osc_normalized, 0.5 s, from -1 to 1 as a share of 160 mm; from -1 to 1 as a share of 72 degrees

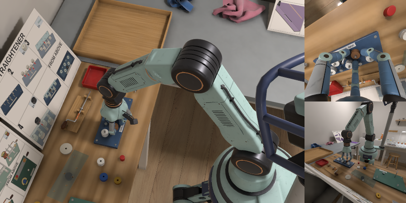R 394 -200 42, 0 0 -100, 94 34 0, 31, tips 0 -24 147, 21 12 147, -20 12 147. Base. Camera 327 500 1242, -5 -55 -83, -100 2 4

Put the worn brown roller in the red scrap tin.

[0.001, -0.002, -0.051, 0.000, 0.000, 0.000, 0.64, 0.000, 0.033, -0.001, -0.029, -0.017, 0.002, 0.024, -0.018, 0.003, 0.000, 0.000, 0.000]
